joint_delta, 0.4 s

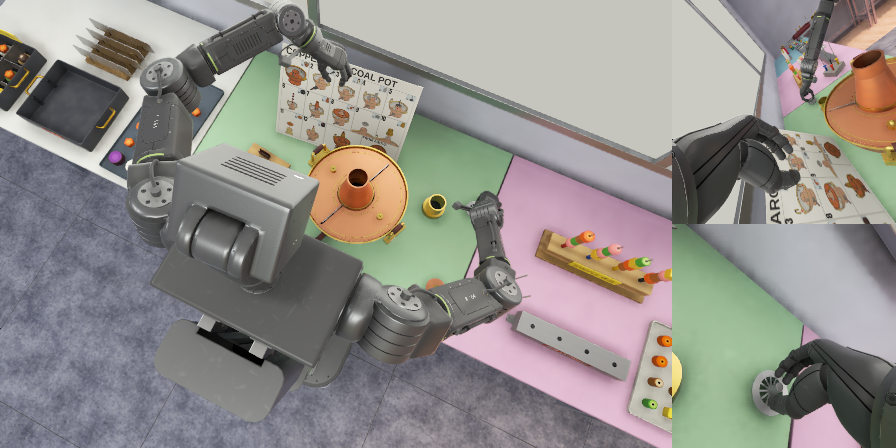R joints 37 41 -70 54 31 -23 52, 557 -373 32, 0 0 -100, 99 -17 0, 21, tips 12 22 104, 20 56 105, 5 56 105, -9 34 55, -18 33 50. L joints 69 39 -70 75 105 -63 -53, 589 135 333, 2 -9 -100, -21 97 -9, 21, tips 13 -23 105, 20 -56 106, 5 -56 105, -9 -34 55, -18 -33 50. Torso joints 903. Base. Camera 24 -140 1228, 24 12 -96, 43 -90 0

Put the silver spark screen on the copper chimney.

R498490500482497509498498t500502500i500498500m500498500r500500500l500500500 L500500500500500500500501t500501500i500500500m500500500r500500499l500500500 B500500500
